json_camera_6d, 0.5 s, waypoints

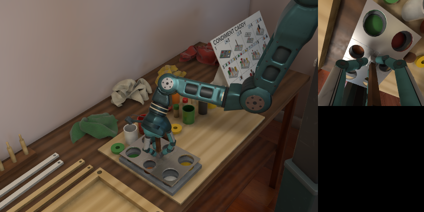R -5 151 1165, 4 80 59, 66 -47 59, 25, tips 0 -17 150, 19 11 152, -20 12 152. Base. Camera 887, -5 -81 -59
{"arm": {"position": [-0.005, 0.151, 1.165], "rotation": [-0.748, -0.370, 0.552, 0.663, -0.466, 0.586], "gripper": 0.025, "thumb": [0.000, -0.017, 0.150], "index": [0.019, 0.011, 0.152], "middle": [-0.020, 0.012, 0.152]}, "base": [0.000, 0.000, 0.000]}

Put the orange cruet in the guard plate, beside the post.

{"arm": {"position": [0.004, 0.097, 1.188], "rotation": [-0.638, -0.434, 0.636, 0.769, -0.405, 0.495], "gripper": 0.062, "thumb": [0.000, -0.038, 0.152], "index": [0.034, 0.020, 0.153], "middle": [-0.034, 0.020, 0.153]}, "base": [0.000, 0.000, 0.000]}
